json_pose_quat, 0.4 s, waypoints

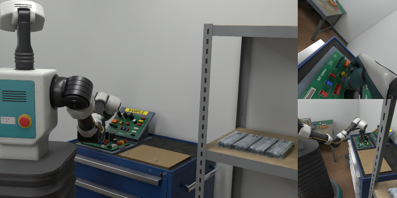R 640 -129 35, 16 -8 -98, 50 86 1, 9, tips 16 29 125, 16 61 126, 7 44 65, -10 42 58, -22 42 52. Base. Camera -1264 -537 590, 98 8 -18, 8 -100 3
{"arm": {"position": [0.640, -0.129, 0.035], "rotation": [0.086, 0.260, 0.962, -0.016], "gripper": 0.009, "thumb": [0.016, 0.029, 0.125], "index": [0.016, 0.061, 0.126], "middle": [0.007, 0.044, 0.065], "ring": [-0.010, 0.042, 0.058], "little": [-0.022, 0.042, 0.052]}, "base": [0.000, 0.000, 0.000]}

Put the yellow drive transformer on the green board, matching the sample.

{"arm": {"position": [0.640, -0.130, 0.032], "gripper": 0.000, "thumb": [0.017, 0.037, 0.123], "index": [0.017, 0.052, 0.124], "ring": [-0.011, 0.042, 0.057], "little": [-0.021, 0.042, 0.052]}}
